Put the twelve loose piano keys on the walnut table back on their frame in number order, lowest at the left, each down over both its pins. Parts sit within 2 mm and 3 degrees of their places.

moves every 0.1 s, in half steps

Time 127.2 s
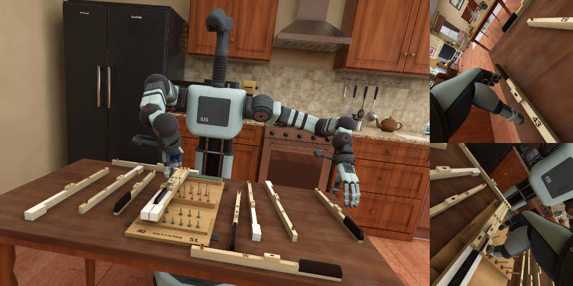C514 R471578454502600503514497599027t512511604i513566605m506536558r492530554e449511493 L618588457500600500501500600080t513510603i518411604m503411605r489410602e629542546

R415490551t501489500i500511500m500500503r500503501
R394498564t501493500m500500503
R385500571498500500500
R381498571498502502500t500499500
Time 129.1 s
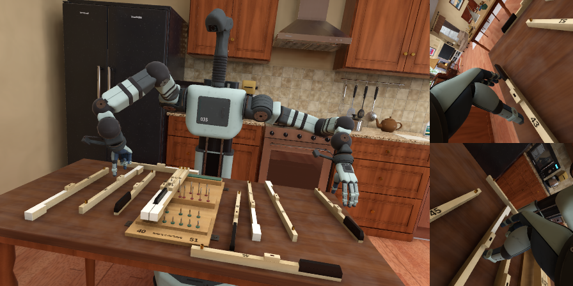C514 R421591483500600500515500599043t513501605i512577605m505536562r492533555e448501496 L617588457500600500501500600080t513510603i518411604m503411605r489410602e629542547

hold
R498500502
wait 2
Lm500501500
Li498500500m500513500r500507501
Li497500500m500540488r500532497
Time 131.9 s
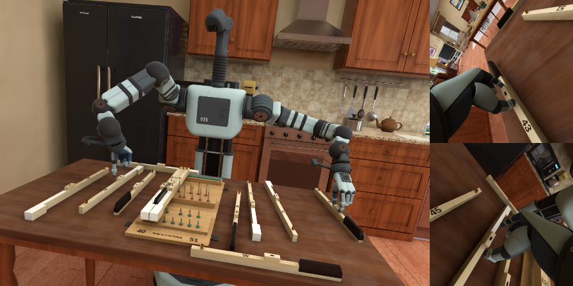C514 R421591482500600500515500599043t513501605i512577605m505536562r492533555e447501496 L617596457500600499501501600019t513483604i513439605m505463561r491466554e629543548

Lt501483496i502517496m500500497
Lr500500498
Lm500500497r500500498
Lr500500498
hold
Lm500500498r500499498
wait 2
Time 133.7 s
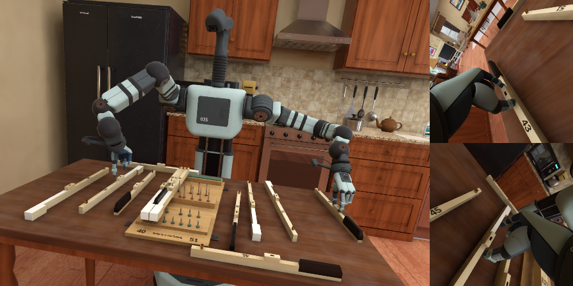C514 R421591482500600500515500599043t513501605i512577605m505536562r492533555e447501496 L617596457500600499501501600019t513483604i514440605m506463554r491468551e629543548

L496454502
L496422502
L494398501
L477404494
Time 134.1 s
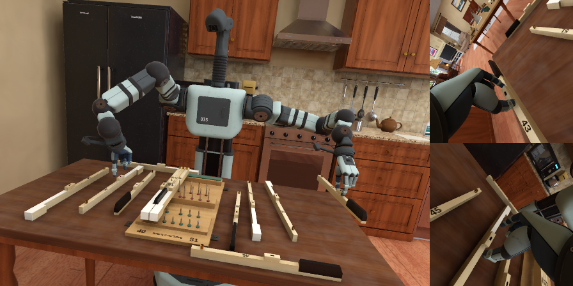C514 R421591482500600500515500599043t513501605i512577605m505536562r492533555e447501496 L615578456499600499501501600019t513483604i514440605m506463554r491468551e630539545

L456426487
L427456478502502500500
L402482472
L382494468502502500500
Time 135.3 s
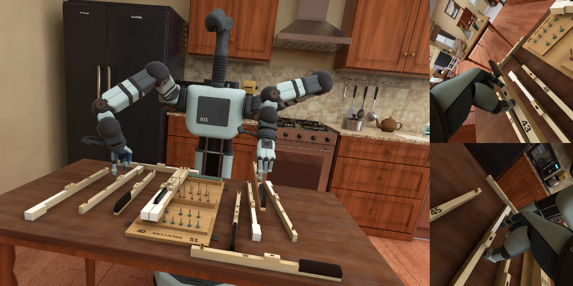C514 R421591482500600500515500599043t513501605i512577605m505536562r492533555e448501496 L538570444500600501508499600019t513483604i514440605m506463554r491468551e597493497

L367494516e381478444
L370496522502504500500
L372496528502504500500
L371496534
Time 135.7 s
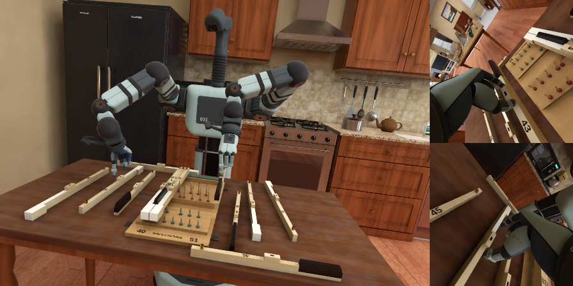C514 R421591482500600500515500599043t513501605i512577605m505536562r492533555e448501496 L509570449501600502510498599019t513483604i514440605m506463554r491468551e570488488

L374496540500504500500e376498491
L384498543e389504500
L398500541500504502500e400506507
L421504535e422510508
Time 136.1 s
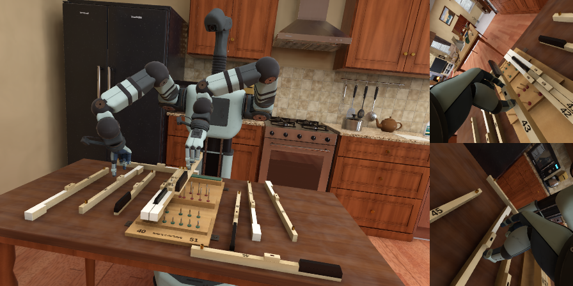C514 R420591482500600500515500599043t513501605i512577605m505536562r492533555e448500496 L484570458500600502513498599019t513483604i514440605m506463554r491468551e545488488

L444510526
L471512515
L491508507
hold
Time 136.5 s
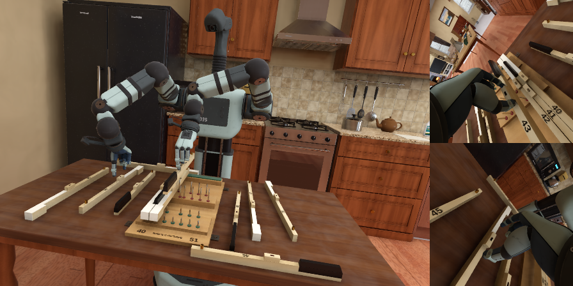C514 R421591482500600500515500599043t513501605i512577605m505536562r492533555e448501496 L478572461500600503513497599019t513483604i514440605m506463554r491468551e537490489

hold
L502498502
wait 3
L504498502
L506500503
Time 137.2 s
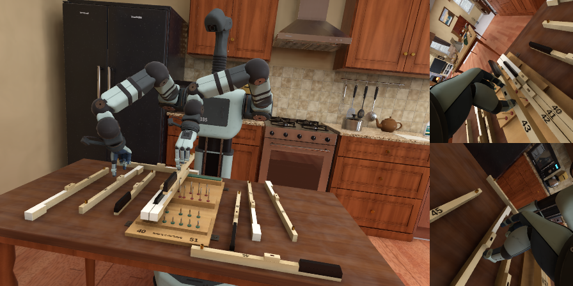C514 R421591482500600500515500599043t513501605i512577605m505536562r492533555e448501496 L478572460500600503513498599019t513483604i514440605m506463554r491468551e537490489

hold
hold
L502498502
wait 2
L502498502500500498500
hold
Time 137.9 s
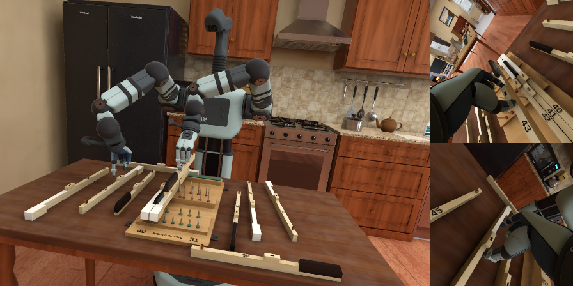C514 R421591482500600500515500599043t513501605i512577605m505536562r492533555e448501496 L479572461501600502513497599019t513483604i514440605m506463554r491468551e537490489

hold
L500506502502498500500
L498512502
L498510502502498498500
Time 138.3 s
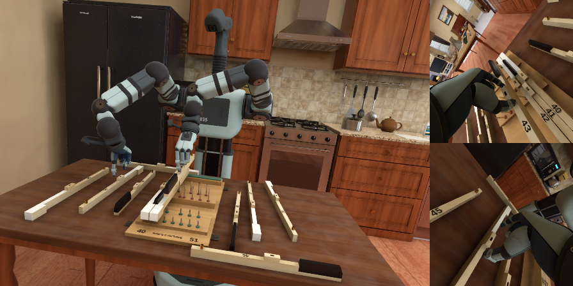C514 R421591482500600500515500599043t513501605i512577605m505536562r492533555e448501496 L478574461501600503512497599019t513483604i514440605m506463554r491468551e536491489

L500508502
L500510504500498500500
L502514504
L502516502
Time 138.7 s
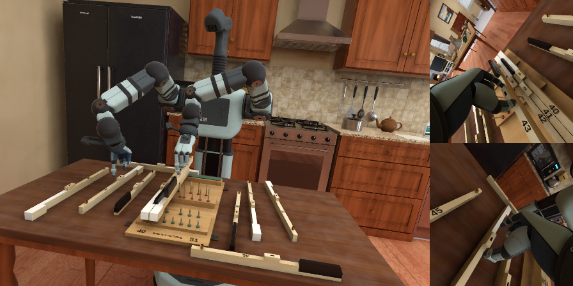C514 R421591482500600500515500599043t513501605i512577605m505536562r492533555e448501496 L478576461502600504511496599019t513483604i514440605m506463554r491468551e534492489

L502516502
L502510502
hold
hold
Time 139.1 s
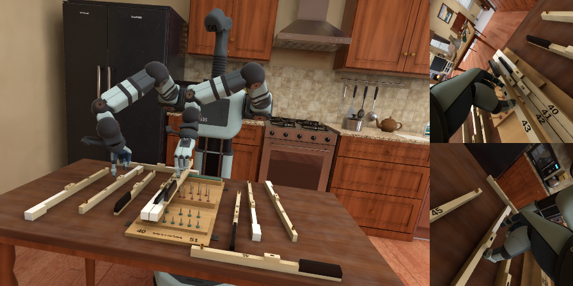C514 R421591482500600500515500599043t513501605i512577605m505536562r492533555e448501496 L478579461502600504511496599019t513483604i514440605m506463554r491468551e533494488

hold
hold
L502506502504500500500
L502514502506500499500
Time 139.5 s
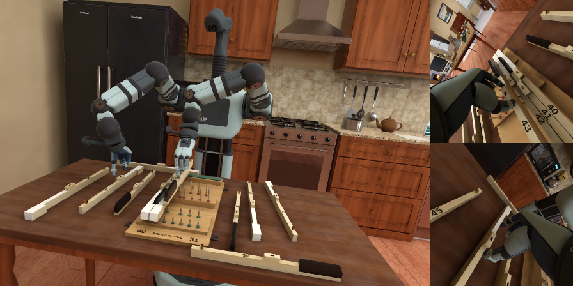C514 R421591482500600500515500599043t513501605i512577605m505536562r492533555e448501496 L478579461502600504511496599019t513483604i514440605m506463554r491468551e533494488

L502518502
L502516502500502500500
L502514502
L502512504
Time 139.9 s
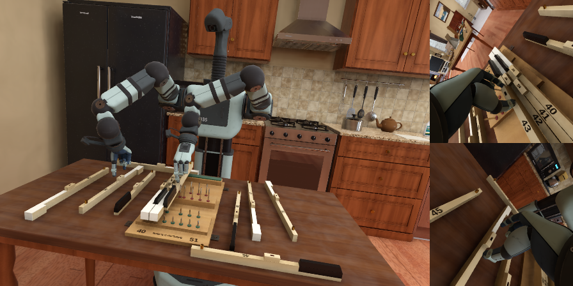C514 R421591482500600500515500599043t513501605i512577605m505536562r492533555e448501496 L478584460502600506512494599019t513483604i514440605m506463554r491468551e533496487

L500512504496500500500
L501512506494500501500
hold
hold
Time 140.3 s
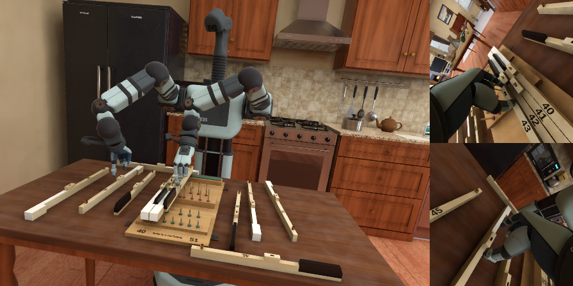C514 R421591482500600500515500599043t513501605i512577605m505536562r492533555e448501496 L478586461502600503512497599019t512482604i514439605m506463554r491468551e531498487

hold
L502502502t501492498i501509498r500501501
Lt499500500i500501500r500499500
Lt500501500i500499500r500499500
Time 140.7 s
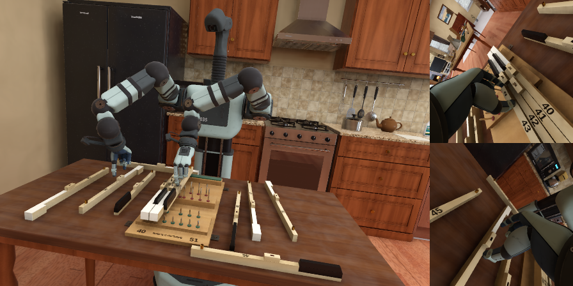C514 R421591482500600500515500599043t513501605i512577605m505536562r492533555e448501496 L478587461502600503512497599020t512484604i514439605m506463554r491467552e531498487

L502492502
L502474502t501500500i500499500
L506458501t500501500i500499500r500501500
L522454500500508502500t500505500i500495500m500500503r500500501
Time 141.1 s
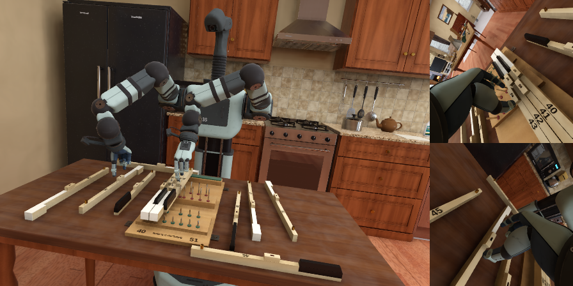C514 R420591482500600500515500599043t513501605i512577605m505536562r492533555e448501496 L478581461502600503513497599022t512485604i514437605m506463554r491467552e533495488

L542458496500520502500t500508500i500492500m500500505r500500502e573476490
L577472490498536500500t500510500i499489500m500501506r500499503e617484483
L609486486498550500500t500510500i499489500m500500505r500499503e662492489
L627492484500558502500m500500504e685484516
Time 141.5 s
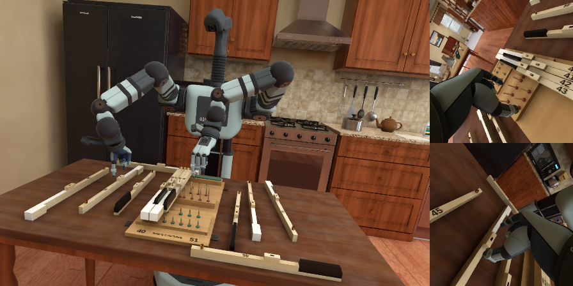C514 R421591482500600500515500599043t513501605i512577605m505536562r492533555e448501496 L497576458502600502542498591039t512496604i513424605m506463560r491466555e558490486

L633492484500562504500e690494542
L623490487498560504500e676524551
L611490488498554504500e649542554
L581494489500540502500e595536542
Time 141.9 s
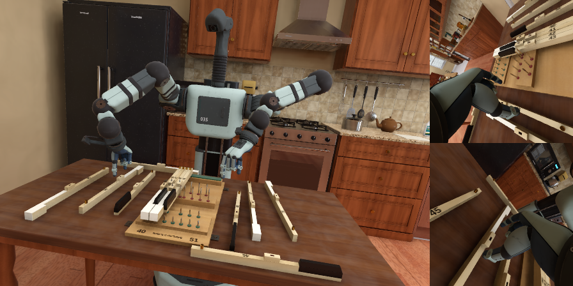C514 R421591483500600500515500599043t513501605i512577605m505536562r492533555e448501496 L523574454499600500575501566043t512498604i513423605m506463562r491466555e596493497

R500500502 L550496493500526500500
L522498498
L506498501
L500498502500500500500
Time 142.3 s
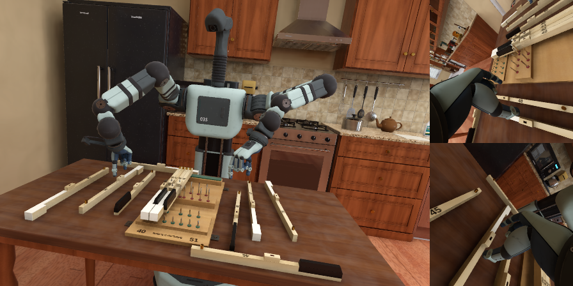C514 R421591482500600500515500599043t513501605i512577605m505536562r492533555e448501496 L528573453500600500580500560043t512498604i513423605m506463562r491466555e603496501

hold
hold
hold
L498500502
L496500502
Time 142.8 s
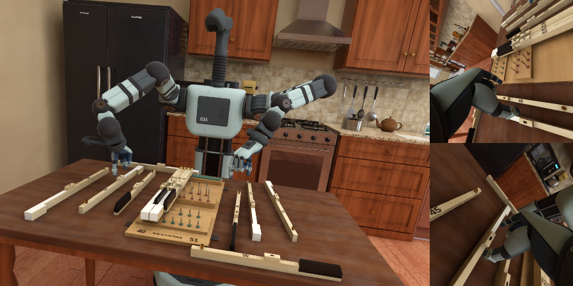C514 R421591482500600500515500599043t513501605i512577605m505536562r492533555e448501496 L528573453499600500580501560043t512498604i513423605m506463562r491466555e603496501

hold
hold
hold
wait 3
R502506504500500502500t500503500i500497500
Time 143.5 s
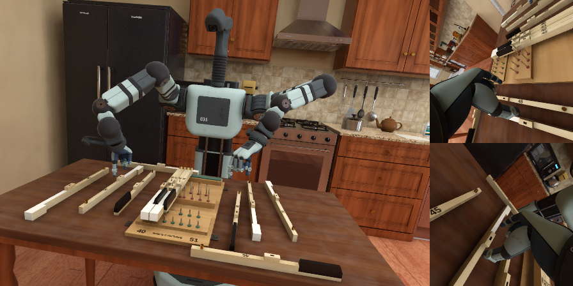C514 R421591482500600500515500599043t513501605i512577605m505536562r492533555e448501496 L527574453499600500580500560043t512498604i513423605m506463562r491466555e602496500

R505516506t500506500i500493500
R503522506t500510500i500490500
R500524504t500511500i500489500
R500520502t500510500i500490500
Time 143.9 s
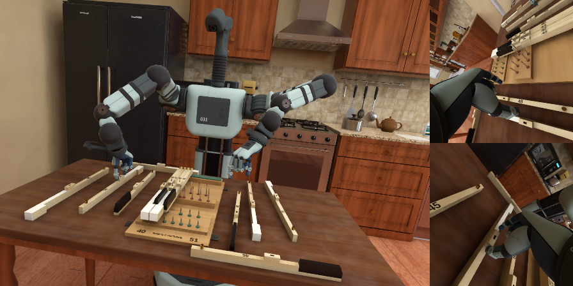C514 R422596483499600501515499599026t513512605i513565605m505536562r492533555e449504495 L527574453499600500580500560043t512498604i513423605m506463562r491466555e602496500

R500514502500500500500t500508500i500495500
Rt500501500i500496500
Ri500496500
R498504502t500507499i501490498m500500498r500501499
Rt501514497i502484496m500500497r500500497
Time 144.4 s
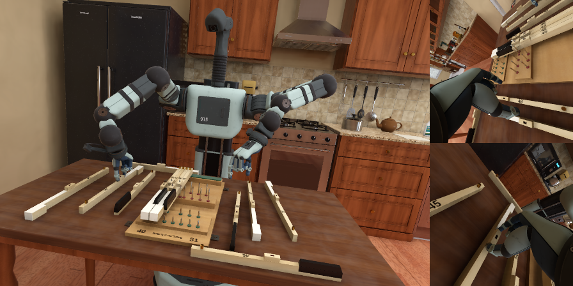C514 R422597483499600501515499599020t512515605i512560605m506536561r492534554e449505495 L527574453499600500580501560043t512498604i513423605m506463562r491466555e602496500

Rt501516497i502483496
Rt502517496i503483495m500500497r500500498
R500502502r500498500
hold
Ri501486497
Rr500498501
hold
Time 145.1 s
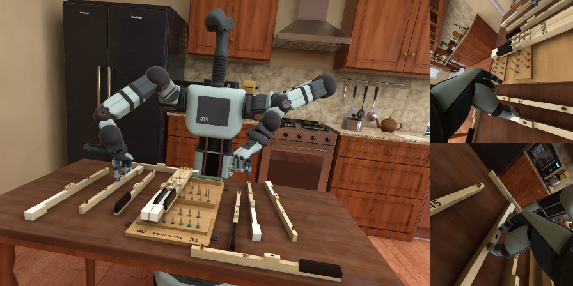C514 R422597483499600501515499599019t513516604i513559605m506536558r492531553e449505495 L527574453499600500580500560043t512498604i513423605m506463562r491466555e602496500

hold
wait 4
R500486502
R500464502
R500426502
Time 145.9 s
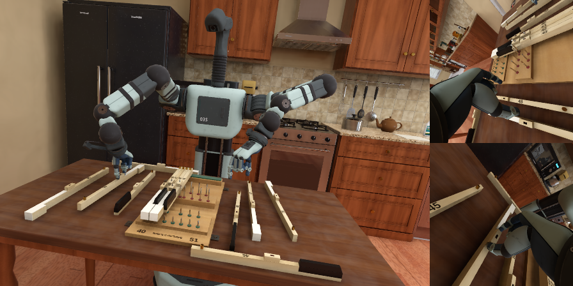C514 R422595483499600501515499599019t513516604i512560605m506536558r492530554e449502496 L527574453499600500580500560043t512498604i513423605m506463562r491466555e602496500

R502400504500502500500
R508402501500512500500
R515422494500524500500
R523454487500538500500
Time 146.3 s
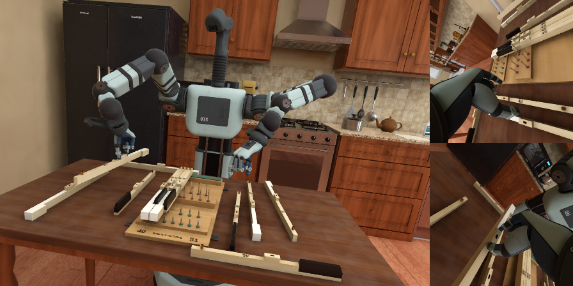C514 R424573482499600501524499597019t513516604i512560605m506536558r492530554e443488503 L527573453499600500580501560043t512498604i513423605m506463562r491466555e602496500

R532482482500554500500
R546494475498570498500r500499501
R555496472498582498500i502486497e435488531
R557498472498588500500i502487497r500499501e453484531
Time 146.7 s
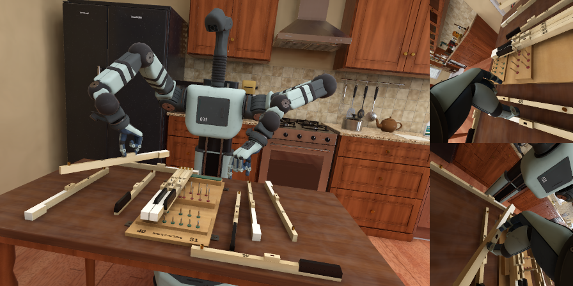C514 R432571477499600501562500578019t513516604i512560605m506536558r492530554e429484509 L527574453499600500580500560043t512498604i513423605m506463562r491466555e602496500

R559498472498590500500r500499501
R559498472498590500500i502488498r500499501
R559498470498590500500r500499501
R559498470500590500500
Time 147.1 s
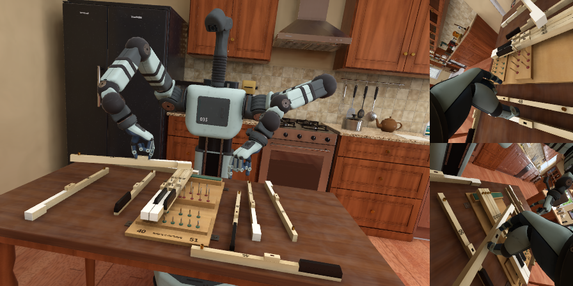C514 R446571469499600500599501513018t513517604i512561606m506536558r492528556e425479515 L527574453499600500580500560043t512498604i513423605m506463562r491466555e602496500

R559498470500590502500
R559500470498588502500
R559500472498588502500
R557498472500590502500
